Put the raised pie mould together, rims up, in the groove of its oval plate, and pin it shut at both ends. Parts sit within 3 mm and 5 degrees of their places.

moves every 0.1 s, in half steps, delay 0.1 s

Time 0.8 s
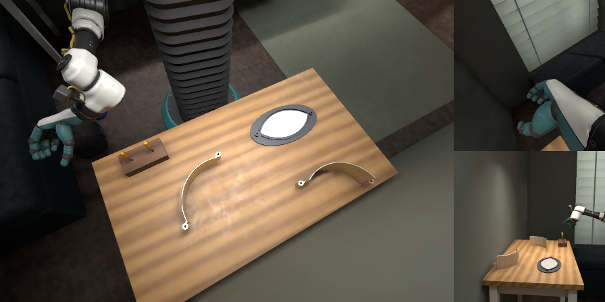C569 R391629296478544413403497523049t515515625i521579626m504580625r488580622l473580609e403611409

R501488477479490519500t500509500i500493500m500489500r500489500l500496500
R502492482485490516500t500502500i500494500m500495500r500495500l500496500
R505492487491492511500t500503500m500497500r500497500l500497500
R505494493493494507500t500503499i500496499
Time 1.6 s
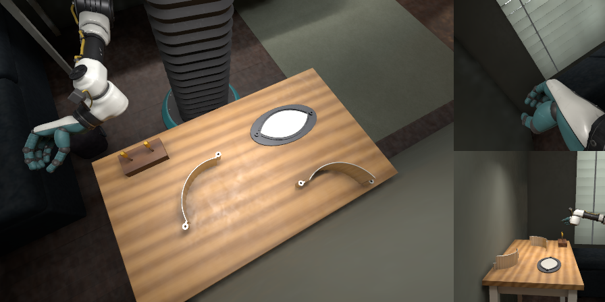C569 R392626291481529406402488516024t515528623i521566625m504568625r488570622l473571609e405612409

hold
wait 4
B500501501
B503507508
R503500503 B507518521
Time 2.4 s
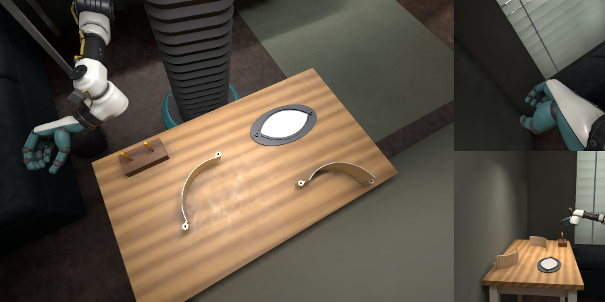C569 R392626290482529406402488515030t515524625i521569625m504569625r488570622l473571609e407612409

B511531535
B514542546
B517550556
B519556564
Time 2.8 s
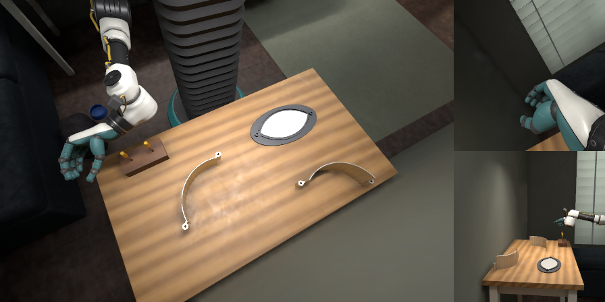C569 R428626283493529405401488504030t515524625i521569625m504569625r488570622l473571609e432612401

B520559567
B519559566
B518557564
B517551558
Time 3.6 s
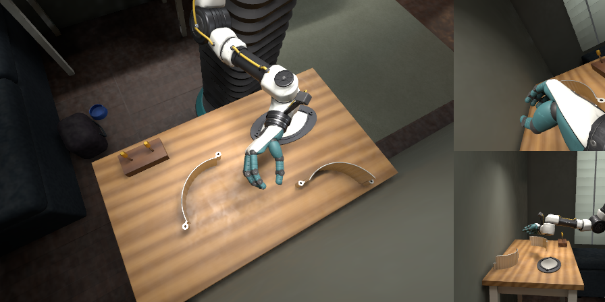C569 R535625283525529407405487471030t515524625i521569625m504569625r488570622l473571609e495612395

hold
hold
hold
hold
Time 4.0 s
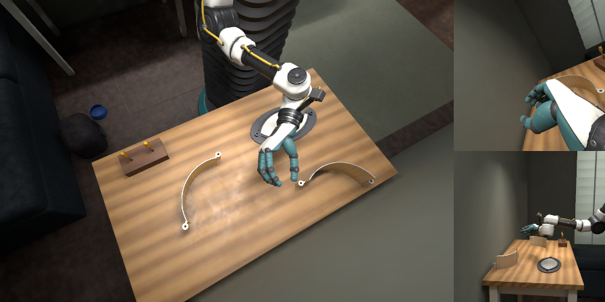C569 R537626283526529408406488470030t515524625i521569625m504569625r488570622l473571609e496612395

hold
hold
hold
R499500501497498503500
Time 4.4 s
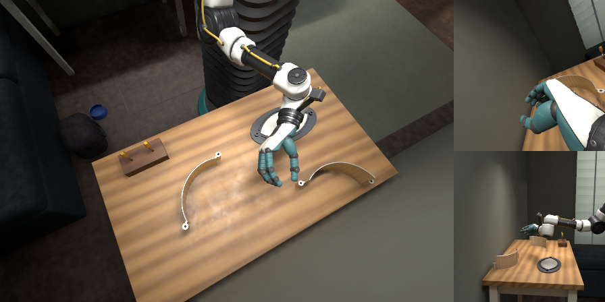C569 R538626284526529408406488470030t515524625i521569625m504569625r488570622l473571609e496612395

R500498503491494505500
R503496503485488508500
R506496503483484511500
R511494503480480513500
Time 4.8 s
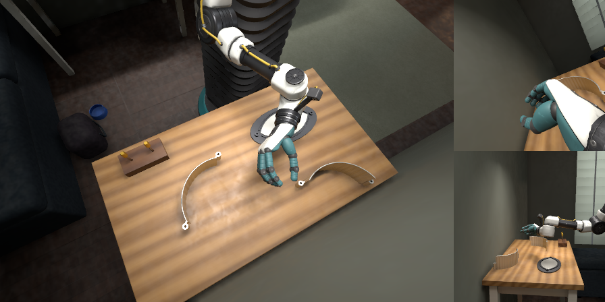C569 R538625284531523408408481465030t515524625i521569625m504569625r488570622l473571609e494613397

R518494505477476516500
R525494507477472516500
R531494510480470513500
R536496513482468513500
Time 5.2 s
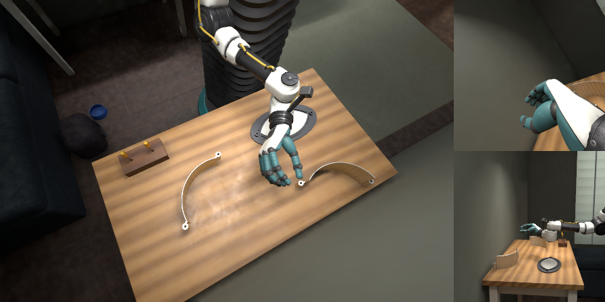C569 R543623285545513412419465453030t515524625i521569625m504569625r488570622l473571609e492614401

R542496516484468515500
R546500518487466515500
R549504521489466515500
R550508522494466517500
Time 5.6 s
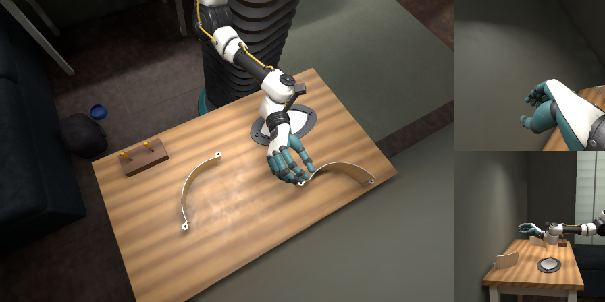C569 R553622288565509424437451440030t515524625i521569625m504569625r488570622l473571609e492615403

R551510524496466517500
R554512524499466517500
R553516525501466518500
R548518523505468520500
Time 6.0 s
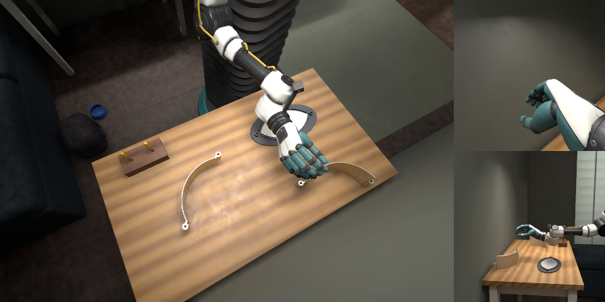C569 R565625294580517442460443428030t515524625i521569625m504569625r488570622l473571609e493616404

R544520522508472520500
R533514516505480514500
R521510511504488510500
R512510508502490509500e506500500
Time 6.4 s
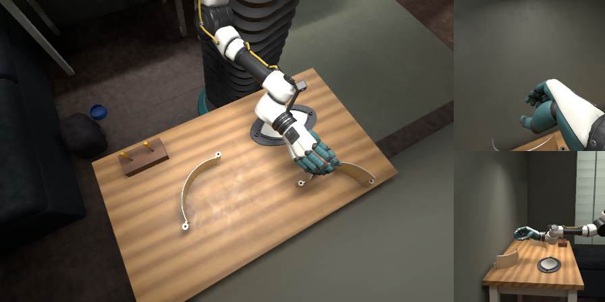C569 R573629298586529458481443420030t515524625i521569625m504569625r488570622l473571609e493615403

R511508506503492506500e517504506
R515508508504492507500e525504510
R521512511506490513500
R524514511508488515500
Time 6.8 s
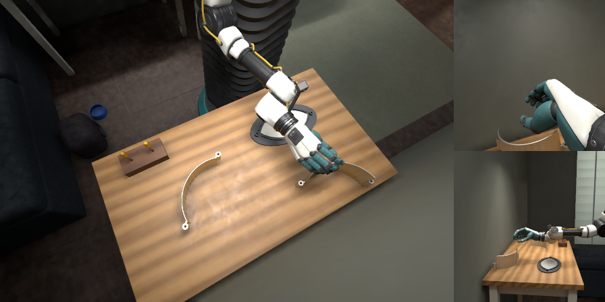C569 R576631300586536465490444418030t515524625i521569625m504569625r488570622l473571609e497616404

R524518511509488516500
R522518509511490517500
R522518507513490520500
R522516504513492523500
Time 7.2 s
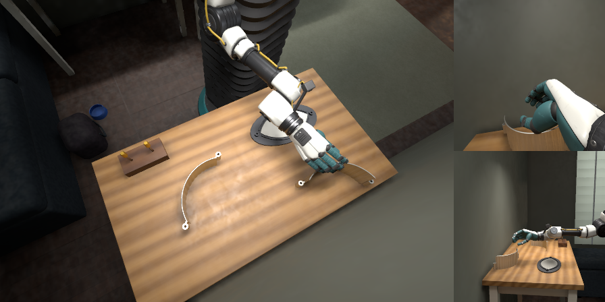C569 R580635302584549475503450413030t515524625i521569625m504569625r488570622l473571609e500616403

R520514501512496522500
R514512501511498517500
R513508499508500512500
R510508499505500509500
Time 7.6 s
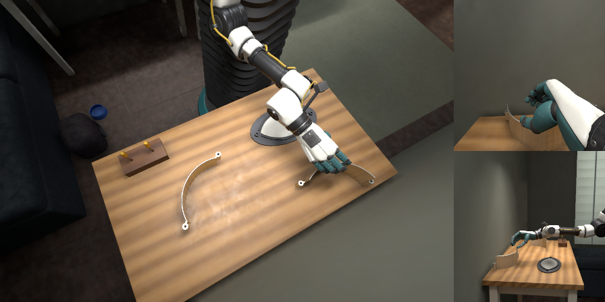C569 R584638302576562483513459410030t515524625i521569625m504569625r488570622l473571609e504615402

R507508499503500506500
R503504500
R503502503
hold
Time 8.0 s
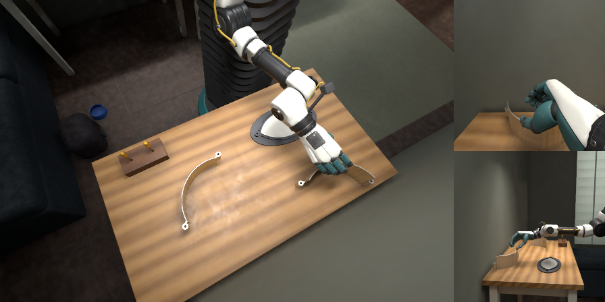C569 R585640302574565484514461409030t515524625i521569625m504569625r488570622l473571609e506614401

hold
hold
R496502504
R491506505
R494514505
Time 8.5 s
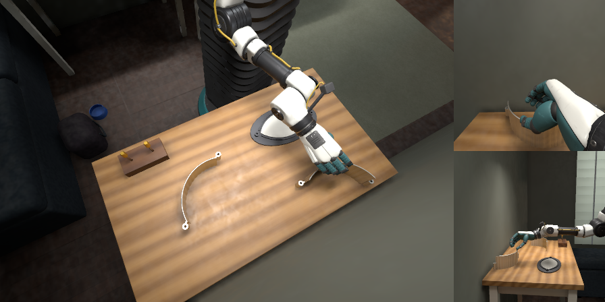C569 R584640303574565484514461409030t515524625i521569625m504569625r488570622l473571609e505615402

R501522504
R508534503
R513540502t500504500i500497500m500496501r500496500l500496500
R514538503t501511498i500496499m500499500
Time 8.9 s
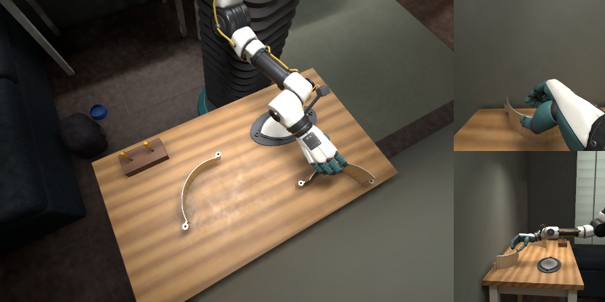C569 R585645303574565484514461409030t515524625i521569625m504569625r488570622l473571609e507615402

R513536505t500503500i500497500m500497500l500497500
R508528503t501511497i500495499m500497499
R507520502t499497501i500500501m500498500
Rt500507498i500497499m500498499
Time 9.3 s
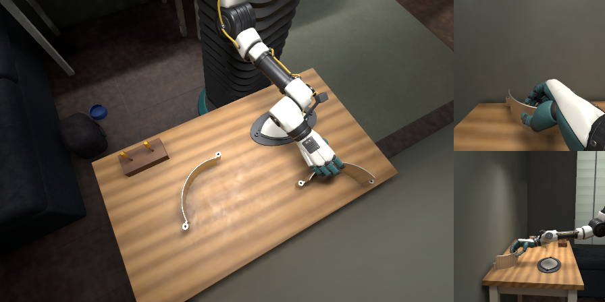C569 R587652303574565483514461409016t516534623i521564625m504565625r488566622l473568609e509614401

Rt499494502i500502501m500500501
Rt500496501
Rt500500501i500497501m500496501r500495500l499500500
Rt500504500i500495500m500495500
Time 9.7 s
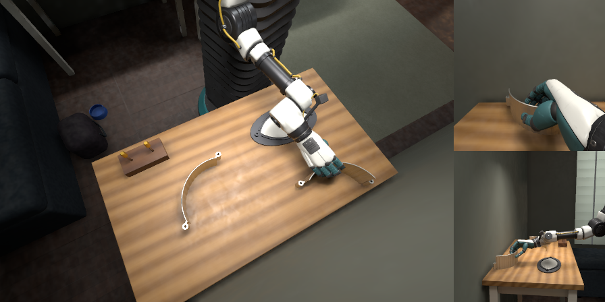C569 R587652303574565483514460409019t515530624i521564626m504564626r488565622l473568609e510614401

Ri500494500m500494500r500494500
Rt500504500i500494500m500494500r500494500
Rt500504500i500499500m500494500r500495500
Rt500504500m500494499r500494500
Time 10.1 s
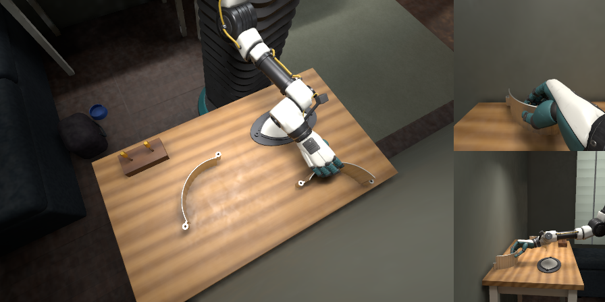C569 R587652303574565483514460409007t515536624i521559626m504556626r488557622l473569609e510614401

Rt500504500m500494499r500494500
Rt500504500m500496500
Rt500506498i500495499m500499500r500496500
Rt502522490i499486495m500496497l500499500
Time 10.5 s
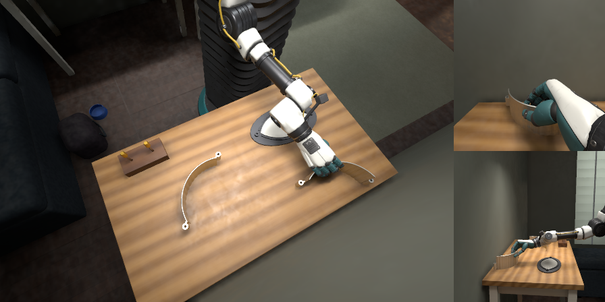C569 R587652303574565483514460409002t516539625i521559626m504552626r488551622l473569609e510614401

Rt505535480i499479491m501491494l500498500
Rt505538476i499478489m501490493l500497500
Rt504537478i497476489m501489494l500497500
R501496504t502536478l500497500
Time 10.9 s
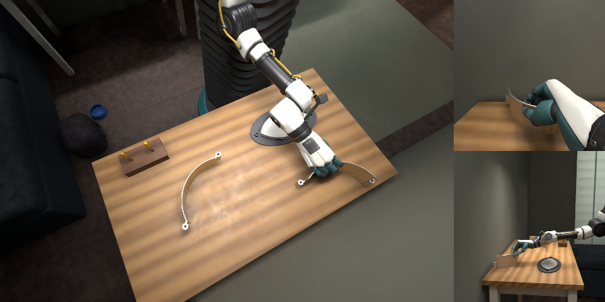C569 R587653303574566483514461409000t518543623i521557625m505551624r488550622l473567609e510614401

R500486503i499476489l500497500
R501470501
R501458501t501529484i498480491m500491495
R501460501t500528485l501498500
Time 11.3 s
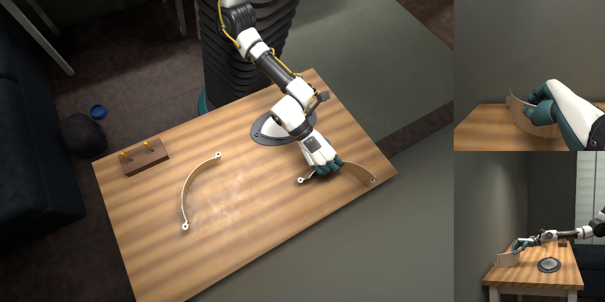C569 R587648303574565484514461409000t518543623i520558626m505551624r488550622l473565609e509614402

R501474501t501531482i500477489m500490495l500498500
R501488501t501534479i500475488m499489494
Rl500498500
Ri499475487
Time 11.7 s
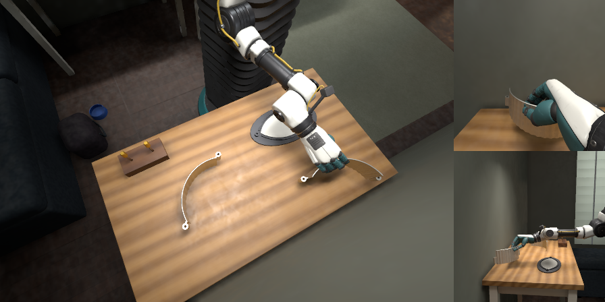C569 R587644303574565484514461409000t518543623i520558626m502550624r488550622l472563609e508615402

Rl501498500
R500496503
R500484503501498501500
R497470506503494500500
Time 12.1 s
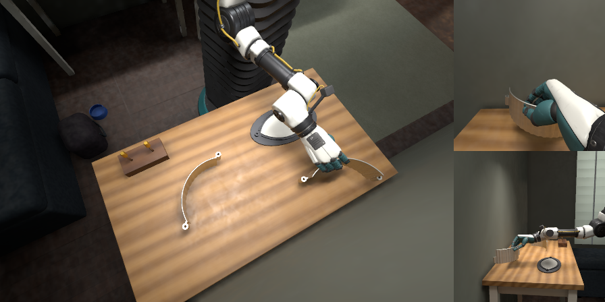C569 R587643304574565484515462409000t518543623i521558626m502550624r488550622l473562609e508615402

R491464514504488502500t500534479l500498499
R482468527508480503500
R468470548508472503500
R454476569506468500500
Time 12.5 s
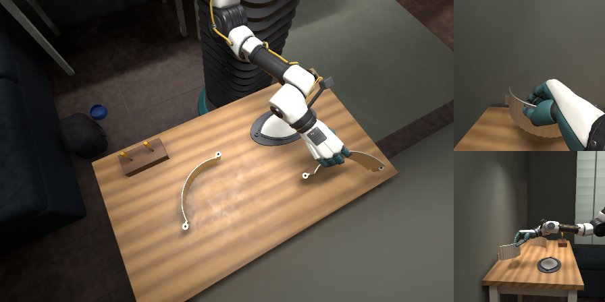C569 R583636309574567498528467410000t518543623i521557626m502550624r488550622l473560608e498615401

R444486584501470499500t499534479l500501500
R439492594499474499500
R436500596493480498500
R438504595489486497500t498533480m503489493
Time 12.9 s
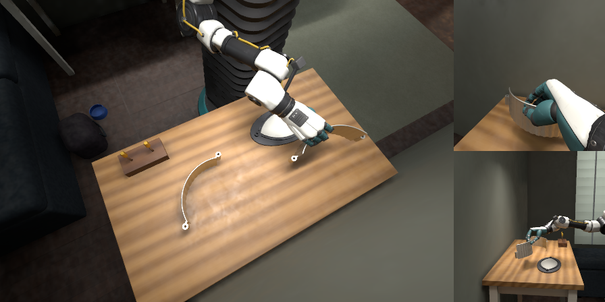C569 R570634328573567510543465417000t518543623i521557626m502550624r488550622l473561608e474613406

R438510595487488495500
R438516595487492495500
R442524588486494497500m498490494l501500500
R447532581486496497500
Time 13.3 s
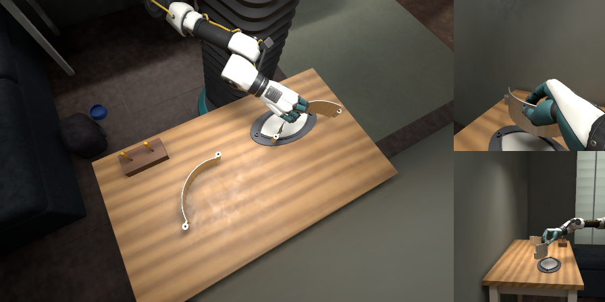C569 R556637348575566508547456424000t519543623i522557625m507551625r488550622l473561608e452606417

R460536561487498498500
R474534537490500498500
R489528518t496533480m500489493l501500500
R495522510
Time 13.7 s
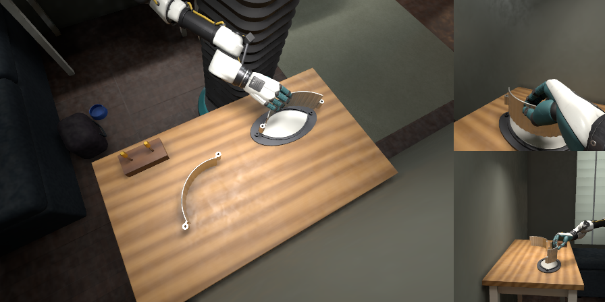C569 R550644356576565504547450427000t518543623i521557625m505551624r488550622l473562608e445601422

R501514504
R501510501
hold
hold
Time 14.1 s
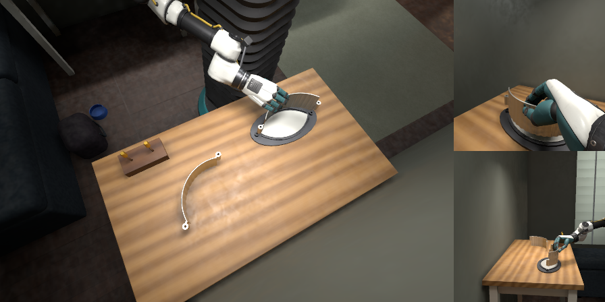C569 R549647357576565504547450427000t518543623i521557625m506551624r488550622l473562609e444601421

hold
hold
Rt495533481l501501500
hold
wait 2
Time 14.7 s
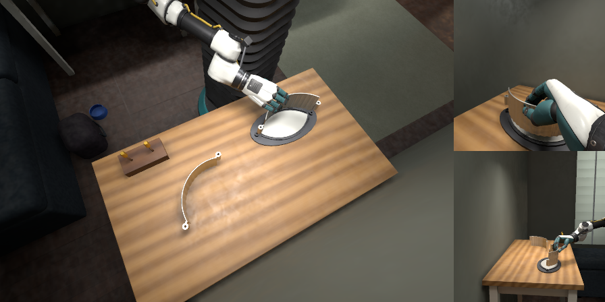C569 R549646357576565504547450427000t517543623i521557625m506551625r488550622l474563609e444601421

hold
R503500500
hold
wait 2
R503500503501502501500
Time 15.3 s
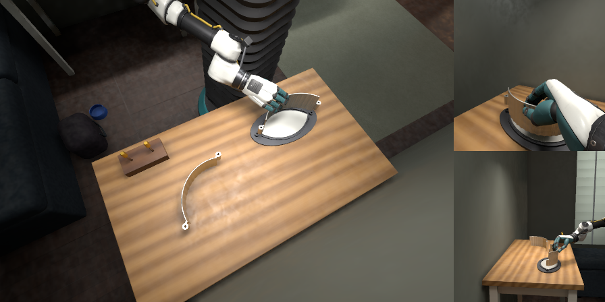C569 R550647357576565504547450427000t517543623i521557625m506551625r488550622l474563609e445601421

R503498500504504504500
R503504500505504506500
R501512499504504504500
R500516500t494533481
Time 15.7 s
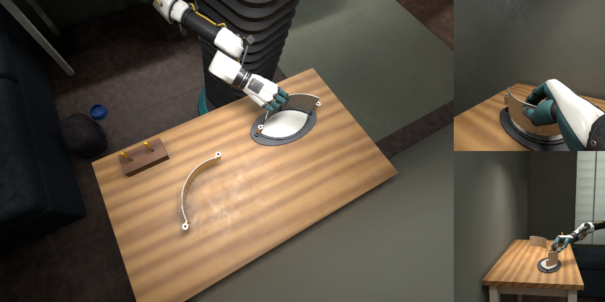C569 R550648357574568505547455424000t517543623i521557625m506551625r488550622l474563609e448604425

R501514501
R501512501
R501512501
R501510501
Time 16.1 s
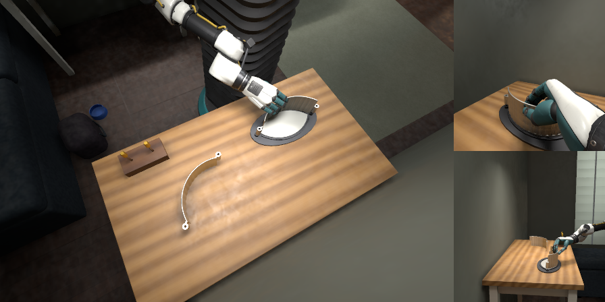C569 R550650357574568504546455424000t517543623i521557625m506551625r488550622l474563609e448605426

R501508501
hold
hold
R501500499501498501500
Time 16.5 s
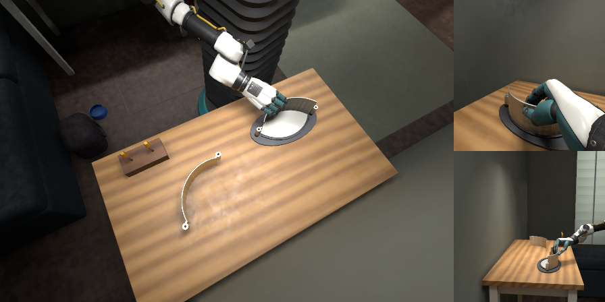C569 R550651357574568504546455424000t517543623i521557625m506551625r488550622l474563609e449605426

hold
R501500499501500501500
R501500499503500503500
R503502500
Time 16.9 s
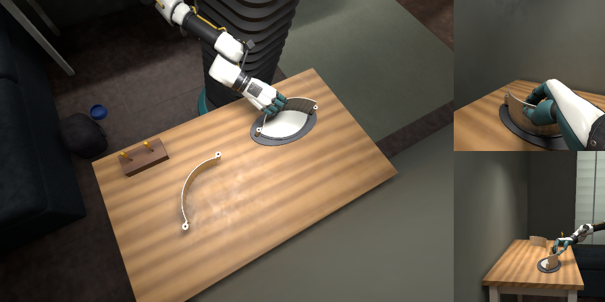C569 R549651356572569506547457423000t517543623i521557625m506551625r488550622l474563609e449605425

R503504500500500500500
R501504501
hold
hold
Rt496517492i499487495m499494497
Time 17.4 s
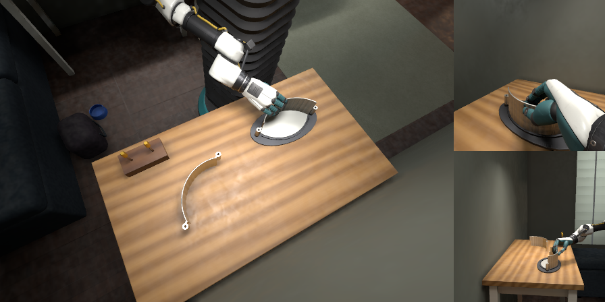C569 R549651356573569506547457423000t517543623i521558626m505551625r488550622l474563609e449605425

Rt501500500i500499500m500499500l500501500
Rt500498500i500502500m500502500r500502500l500502500
Rt499496500i500504500m501504500r500505500l500504500
Rt498492500i500506499m501510500r500511500l500506501
Rt497490501i500506500m500510500r500508500l500508501
Rt498493501i500502500m499506500r500505499l500508500
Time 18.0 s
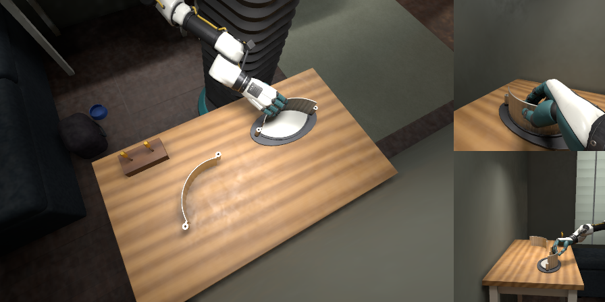C569 R549651356572569506548457423009t517537623i521563625m506558625r488557622l473568609e449605425

Ri500498500r500504500
R501498501t499493500i500504500m499506500r500510500l500507500
R500490500l500501500
R496476496l500497500
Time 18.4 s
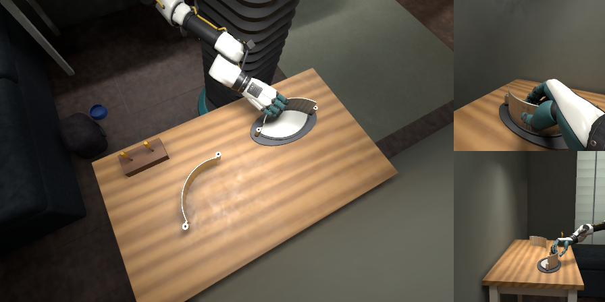C569 R549651356572569506547457423022t515529624i521565625m505565625r488566622l473577609e448605425

R492462494l500494500
R490460495
R493468495
R499482499
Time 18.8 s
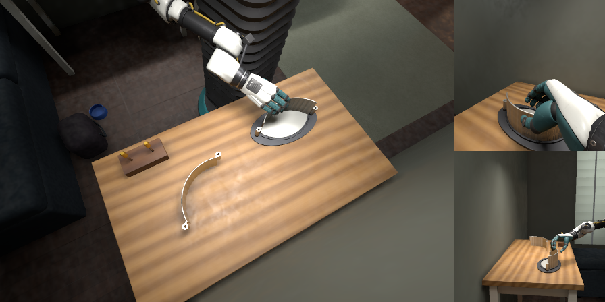C569 R547643355572569506548457423028t515525624i521569626m504568625r488570622l473572609e444601423

R500494500
hold
hold
hold
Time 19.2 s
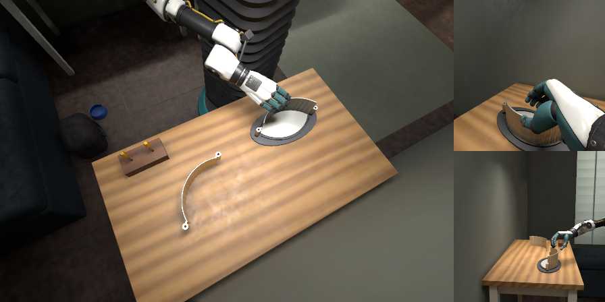C569 R547642355572569506547457423028t515525624i521569626m504568625r488570622l473571609e443600422

R503494500
R503486497
R503480492501502501500
R504478483503506503500
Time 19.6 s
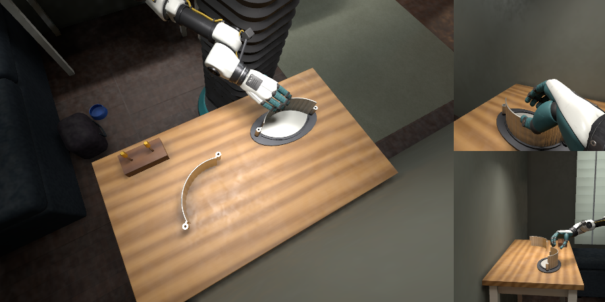C569 R547639354572569506547457423028t515525624i521569626m504568625r488570622l473571609e443599422

R504476469504510504500
R502476455503514506500
R501478439504520507500
R499482428505526509500
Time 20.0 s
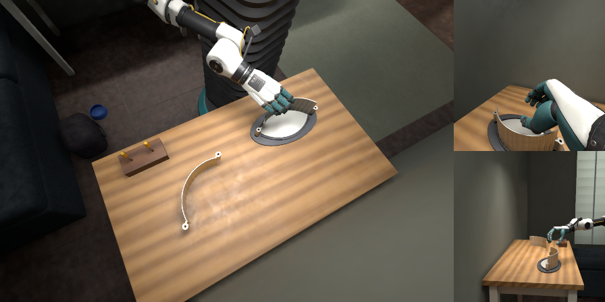C569 R547633344570572501541461417029t515525624i521569626m504568625r488570622l473571609e445601418

R496486422507530510500
R492490418505534512500
R489494420504536510500
R486496423504538510500
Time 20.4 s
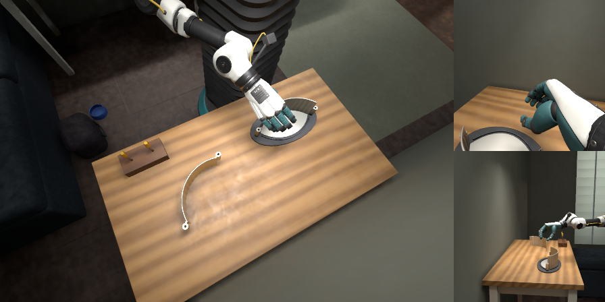C569 R545631326563577488523467408029t515525624i521569626m504568625r488570622l473571609e453605412

R482500430502538509500
R479502435503540506500
R477502442503540506500
R477502445503540506500
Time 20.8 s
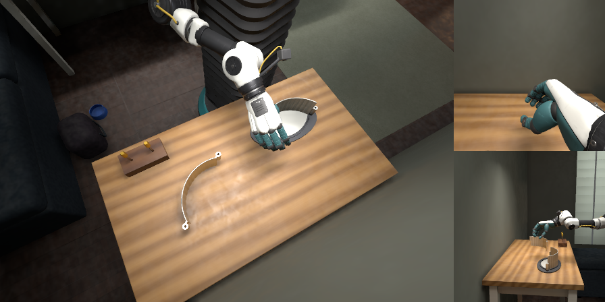C569 R540631311553580474497470405029t515525624i521569626m504568625r488570622l473571609e463610409

R473504449501538504500
R471506453500538503500
R469506460499538501500
R469504463499540501500
